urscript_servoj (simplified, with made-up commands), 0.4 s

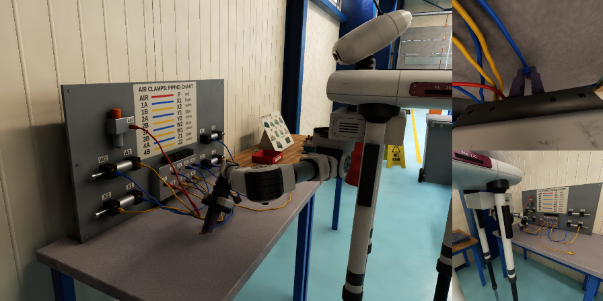R joints -78 93 102 132 -61 -98 -128, 614 191 894, 13 49 -86, -96 27 1, 14. Torso joints 670. Base. Camera 63 1070 1443, 46 -85 -24, -88 -48 1
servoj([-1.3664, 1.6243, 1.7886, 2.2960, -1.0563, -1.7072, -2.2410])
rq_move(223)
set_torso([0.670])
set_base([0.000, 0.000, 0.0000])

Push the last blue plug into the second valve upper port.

servoj([-1.4631, 1.7499, 1.5383, 2.4732, -1.2471, -1.6868, -2.0141])
rq_move(254)
